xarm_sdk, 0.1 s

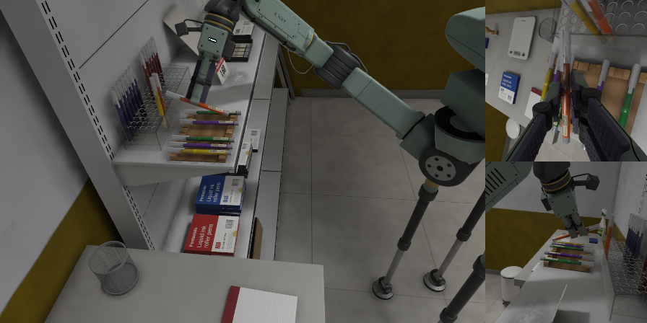R 806 -139 327, 45 44 -77, -4 -86 -51, 11. Base. Camera 786 532 728, -8 -73 -68, -98 17 -7
arm.set_servo_cartesian([805.5, -139.0, 326.7, -146.3, -21.9, -16.3])
arm.set_gripper_position(74)
base.move(0.0, 0.0, 0.0)

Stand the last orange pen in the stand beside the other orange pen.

arm.set_servo_cartesian([811.8, -152.5, 348.5, -145.5, -34.3, -15.6])
arm.set_gripper_position(55)
base.move(0.0, 0.1, 0.0)
